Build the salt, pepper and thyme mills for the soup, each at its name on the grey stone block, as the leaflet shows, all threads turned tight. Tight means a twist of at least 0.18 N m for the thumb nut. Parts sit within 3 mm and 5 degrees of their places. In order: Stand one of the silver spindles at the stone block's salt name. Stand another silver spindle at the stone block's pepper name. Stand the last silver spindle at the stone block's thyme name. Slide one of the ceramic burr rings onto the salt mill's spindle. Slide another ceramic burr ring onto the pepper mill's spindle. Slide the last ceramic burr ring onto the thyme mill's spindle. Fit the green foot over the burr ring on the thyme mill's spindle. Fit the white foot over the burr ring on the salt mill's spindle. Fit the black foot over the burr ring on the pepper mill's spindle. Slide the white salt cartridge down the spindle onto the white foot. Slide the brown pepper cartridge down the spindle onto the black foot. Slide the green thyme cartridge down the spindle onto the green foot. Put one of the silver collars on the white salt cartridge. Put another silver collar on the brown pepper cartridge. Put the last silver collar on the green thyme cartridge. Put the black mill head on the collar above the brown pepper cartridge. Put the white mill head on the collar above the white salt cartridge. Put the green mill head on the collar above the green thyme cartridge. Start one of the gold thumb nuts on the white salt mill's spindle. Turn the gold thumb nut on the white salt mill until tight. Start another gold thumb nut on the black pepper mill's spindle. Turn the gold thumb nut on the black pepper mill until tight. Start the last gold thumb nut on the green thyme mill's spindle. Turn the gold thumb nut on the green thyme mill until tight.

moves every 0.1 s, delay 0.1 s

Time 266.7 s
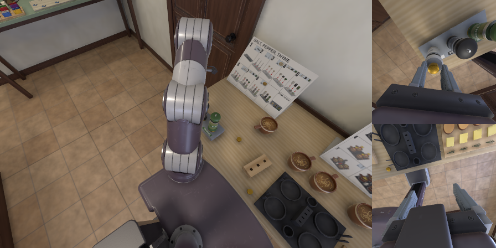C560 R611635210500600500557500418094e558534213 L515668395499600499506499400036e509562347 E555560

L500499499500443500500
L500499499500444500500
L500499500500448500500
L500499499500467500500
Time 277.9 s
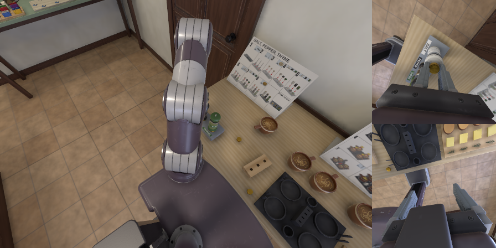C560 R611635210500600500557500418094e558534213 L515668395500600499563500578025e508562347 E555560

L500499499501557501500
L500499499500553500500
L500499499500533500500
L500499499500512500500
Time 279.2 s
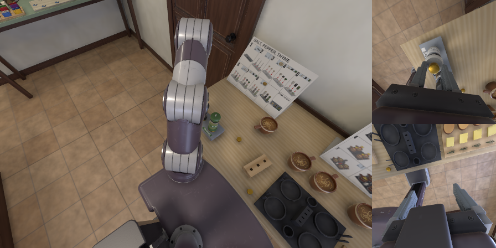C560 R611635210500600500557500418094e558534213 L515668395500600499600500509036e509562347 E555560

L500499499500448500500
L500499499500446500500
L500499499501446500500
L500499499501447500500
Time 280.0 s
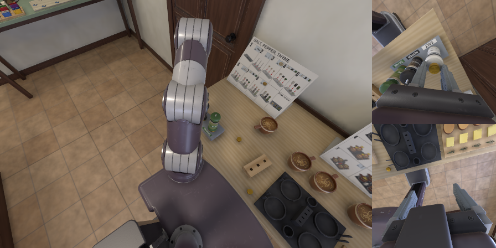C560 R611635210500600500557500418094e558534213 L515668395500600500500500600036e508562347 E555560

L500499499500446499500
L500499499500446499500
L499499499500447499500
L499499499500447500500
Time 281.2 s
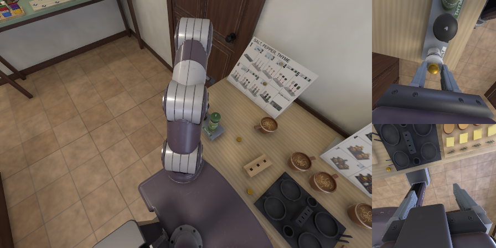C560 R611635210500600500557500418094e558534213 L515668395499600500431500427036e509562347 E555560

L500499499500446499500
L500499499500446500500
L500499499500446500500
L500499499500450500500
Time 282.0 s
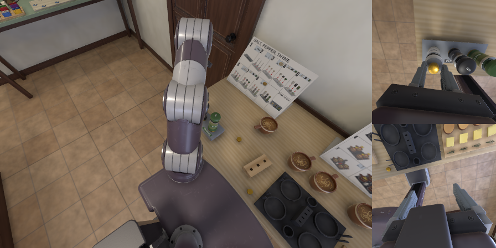C560 R611635210500600500557500418094e558534213 L516668395500600499550500413036e509562347 E555560

hold
L500499499500500500500
hold
hold
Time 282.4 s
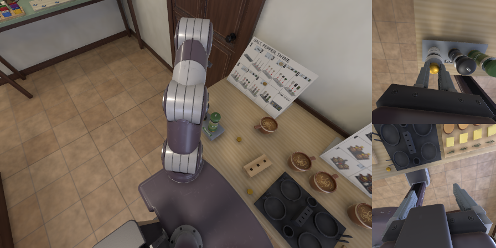C560 R611635210500600500557500418094e558534213 L516668395500600500550500413024e509562347 E555560

hold
L499499499500522500500
L499499499500544500500
L500499499500553500500
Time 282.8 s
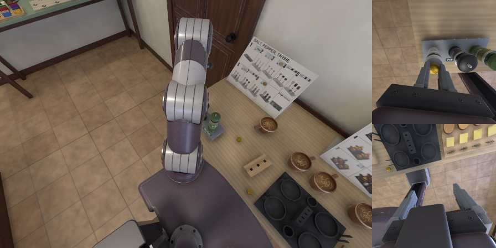C560 R611635210500600500557500418094e558534213 L515668395500600500530500405024e509562347 E555560

L500499499500554500500
L500499499500554500500
L500499499500553500500
L500499499501553500500
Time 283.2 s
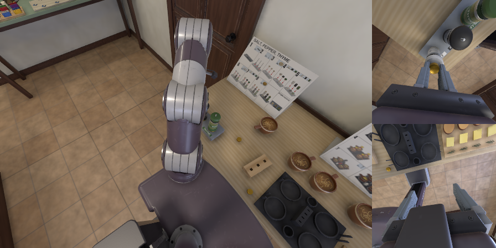C560 R611635210500600500557500418094e558534213 L515668395500600500454500411024e508562347 E555560

L500499499501552500500
L500499499500543500500
L500499499500533500500
L500499499500528500500
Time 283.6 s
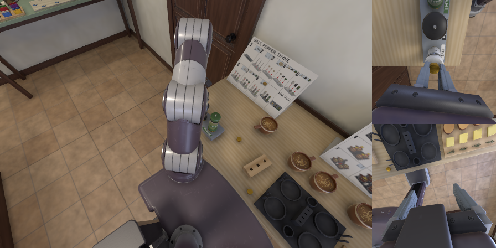C560 R611635210500600500557500418094e558534213 L515668395500600499408500460024e508562347 E555560

L500499499501526500500
L500499499501520500500
L500499499500514500500
L500499499500510500500
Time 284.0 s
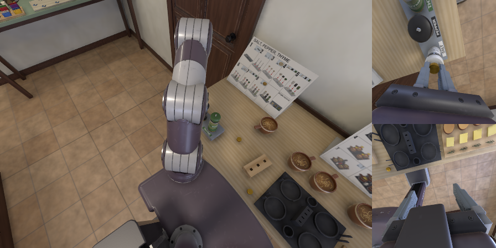C560 R611635210500600500557500418094e558534213 L516668395500600500400500492025e508562347 E555560

L500499499500509500500
L500499499500500500500
hold
hold
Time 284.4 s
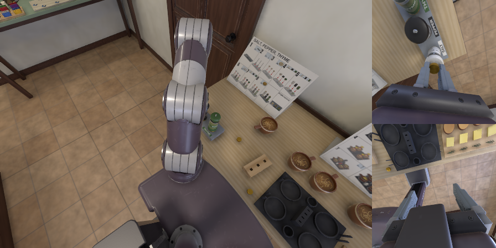C560 R611635210500600500557500418094e558534213 L516668395500600500400500497024e508562347 E555560

hold
hold
L500499499500500500514
hold
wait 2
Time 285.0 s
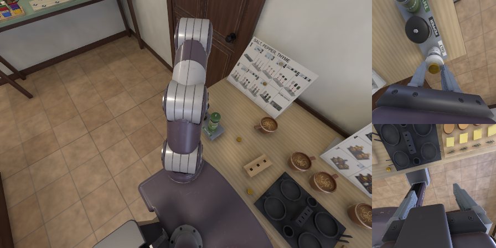C560 R611635210500600500557500418094e558534213 L516668395500600500400500497038e508562347 E555560

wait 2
L500493499
L501486498500499500500
L509482491500498500500
L520483483500496500508
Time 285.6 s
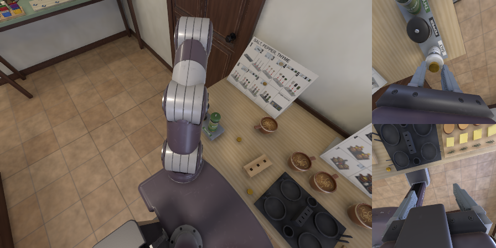C560 R611635210500600500557500418094e558534213 L516666395500600500400500496038e508560346 E555560

L532489474500493500500
L540495467500491500500
L544499464499491500500
L544499464499491499500
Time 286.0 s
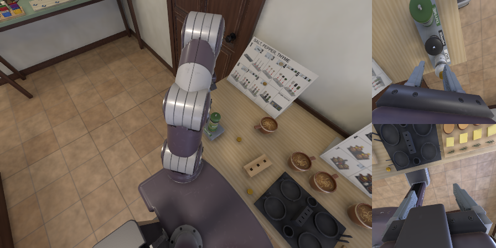C560 R611635210500600500557500418094e558534213 L528661385500600501401500487046e514555338 E555560

L544499464499491499500
L543500464500491499500
L543503464500491499500
L543507465499490499500
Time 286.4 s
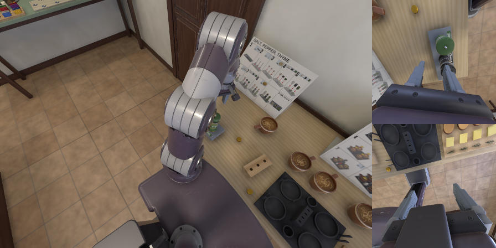C560 R611635210500600500557500418094e558534213 L546661371499600501403499474046e523552330 E555560

L542514466499490499500
L540522467499490499500
L536529470499491499500
L533534473499491499500
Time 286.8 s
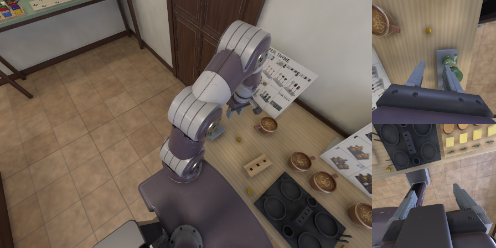C560 R611635210500600500557500418094e558534213 L563667357499600501408499460046e534555326 E555560

L529541476500490499500
L524545480500490498500
L517545485500491498500
L510543491500492499500
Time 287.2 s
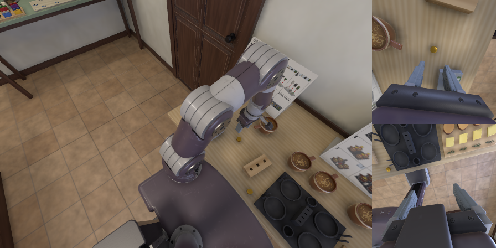C560 R611635210500600500557500418094e558534213 L576683347499600500415499448046e547567326 E555560

L504533496500494499500
L500521498
L499509499500499499500
L499502499500499499500
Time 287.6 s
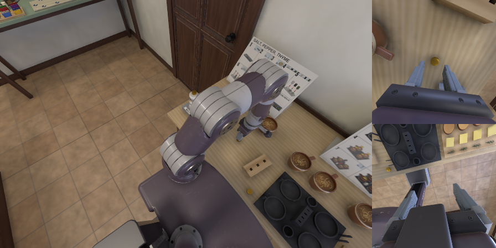C560 R611635210500600500557500418094e558534213 L578698344499600500419499441046e553578327 E555560

L499500500
hold
hold
hold
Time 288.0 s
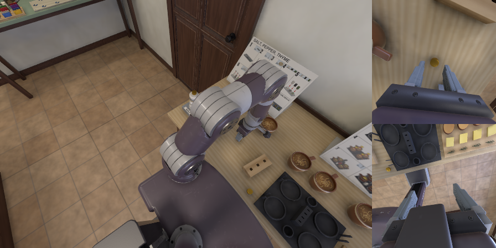C560 R611635210500600500557500418094e558534213 L578699344500600500420500440046e554579328 E555560

hold
L499499500
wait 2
L498503499
L497508499
L497516499
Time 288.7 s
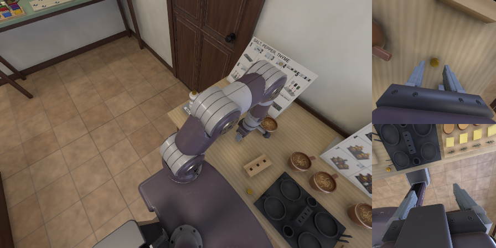C560 R611635210500600500557500418094e558534213 L578700344500600500420500440046e554579328 E555560

L498520499501501500500
L499518499
L499512499
hold
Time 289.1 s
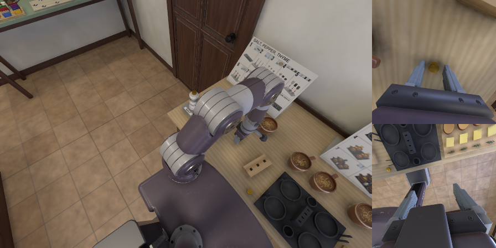C560 R611635210500600500557500418094e558534213 L578707344499600500419500441046e556585329 E555560

hold
L499499500
L499499500500500499466
hold
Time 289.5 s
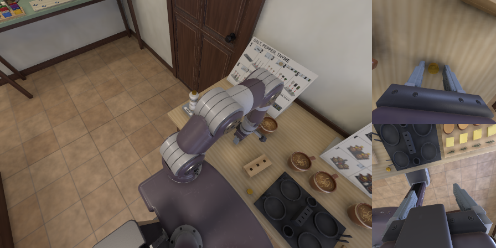C560 R611635210500600500557500418094e558534213 L578708344500600501419500441046e556586329 E555560

L499499500500500500500
hold
hold
hold
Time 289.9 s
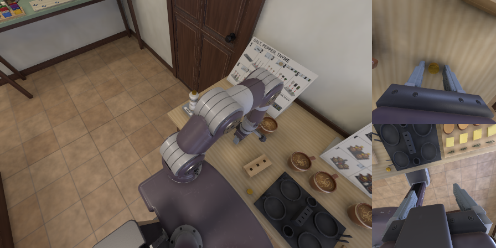C560 R611635210500600500557500418094e558534213 L578708344500600501419500441042e556586329 E555560

hold
hold
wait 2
L499493499
L499485499
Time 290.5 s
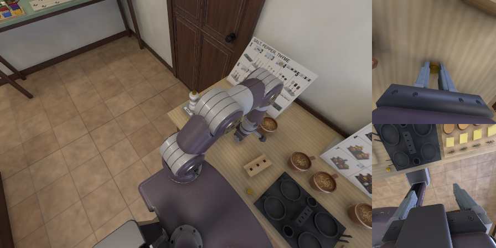C560 R611635210500600500557500418094e558534213 L578708344500600501419500441025e556586329 E555560

L499472499
L499460500
L497452501499497500500
L493449503499494500500
